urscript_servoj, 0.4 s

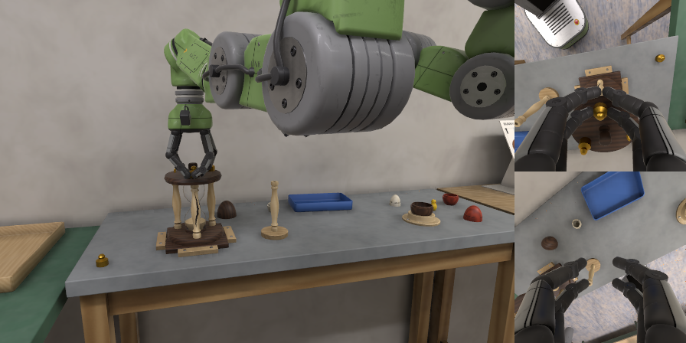R joints 0 2 97 16 116 153 -100, 542 -194 262, 0 0 -100, -80 -60 0, 37, tips 18 -27 147, 18 26 147, -18 26 147, -18 -26 147. L joints -10 -1 85 24 53 -139 -61, 546 118 187, 0 0 -100, 56 83 0, 0, tips 18 10 144, 18 -6 143, -18 -17 146, -18 18 146. Torso joints 819. Base. Camera -131 440 334, 79 -58 -20, -60 -80 -1
servoj([-0.0065, 0.0384, 1.6886, 0.2770, 2.0260, 2.6658, -1.7526]) # right
rq_move(181) # right
set_thumb([0.018, -0.027, 0.147]) # right
set_index([0.018, 0.026, 0.147]) # right
set_middle([-0.018, 0.026, 0.147]) # right
set_ring([-0.018, -0.026, 0.147]) # right
servoj([-0.1702, -0.0109, 1.4822, 0.4249, 0.9273, -2.4265, -1.0704]) # left
rq_move(254) # left
set_thumb([0.018, 0.010, 0.144]) # left
set_index([0.018, -0.006, 0.143]) # left
set_middle([-0.018, -0.017, 0.146]) # left
set_ring([-0.018, 0.018, 0.146]) # left
set_torso([0.819])
set_base([0.000, 0.000, 0.0000])

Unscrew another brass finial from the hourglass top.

servoj([-0.0067, 0.0326, 1.6811, 0.2882, 2.0315, 2.6591, -1.7467]) # right
rq_move(180) # right
servoj([-0.2006, -0.0078, 1.5057, 0.3735, 0.9038, -2.3852, -0.1021]) # left
rq_move(255) # left
set_thumb([0.018, 0.007, 0.143]) # left
set_index([0.018, -0.003, 0.141]) # left
set_middle([-0.018, -0.002, 0.141]) # left
set_ring([-0.018, 0.004, 0.141]) # left
set_torso([0.822])
set_base([0.000, 0.000, -0.0001])
